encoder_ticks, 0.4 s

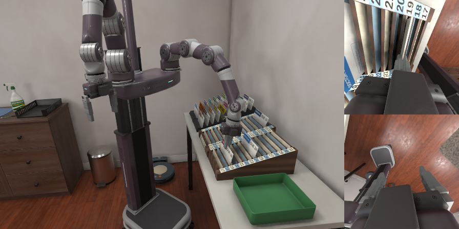R joints 55 4 22 127 0 26 -55, 215 -406 394, 0 0 -100, 0 -100 0, 94. L joints -9 81 8 64 15 34 -50, 498 86 107, -13 -12 -98, -71 -68 18, 2. Torso joints 955. Base. Camera 910 -799 671, -61 70 -37, 77 64 -5
2671,2092,2302,3495,2050,2348,1424,94,1945,2971,2133,2778,2216,2440,1479,2,955,0,0,2048

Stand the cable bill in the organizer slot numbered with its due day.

2671,2092,2302,3495,2050,2349,1424,94,1945,2977,2136,2773,2222,2432,1472,16,955,0,0,2048
